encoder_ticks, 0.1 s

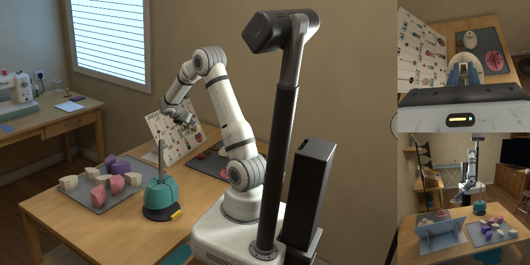R joints 22 31 108 -75 50 130, 523 -371 305, -3 -79 -61, -99 9 -6, 16. Torso joints 599. Base. Camera -305 964 977, 46 -78 -42, -86 -52 4
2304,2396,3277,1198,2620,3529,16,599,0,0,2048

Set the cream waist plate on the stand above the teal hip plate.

2239,2316,3315,1260,2683,3514,11,599,0,0,2048
